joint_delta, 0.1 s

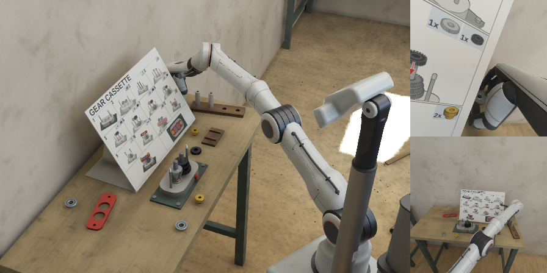R joints 4 61 30 8 57 -37, 951 37 4, 10 17 -98, 97 19 13, 30, tips 22 31 157, 23 102 158, 9 62 105, -14 57 93, -31 56 84. Torso joints 325. Base. Camera -624 947 1246, 65 -44 -62, -57 -82 -1

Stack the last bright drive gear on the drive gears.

R500503501504495499493t502505499i501495498m500500500r500500500l500500500 B500500500
